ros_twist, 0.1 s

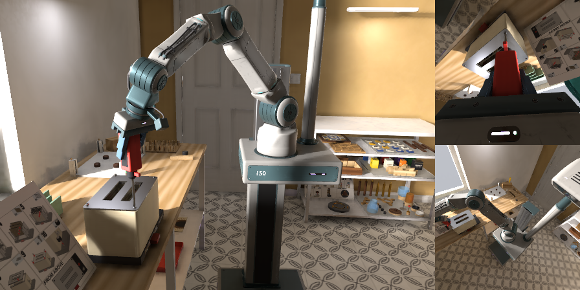R 436 -453 343, -24 -33 -91, 81 -59 0, 42. Base. Camera 1295 -211 623, -96 -1 -29, -1 100 1

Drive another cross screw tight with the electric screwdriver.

twist: {linear: {x: 0.000, y: 0.000, z: 0.000}, angular: {x: 0.00, y: 0.00, z: 0.00}}
gripper: {position: 0.032}
cmd_vel: {linear: {x: 0.000, y: 0.000}, angular: {z: 0.00}}
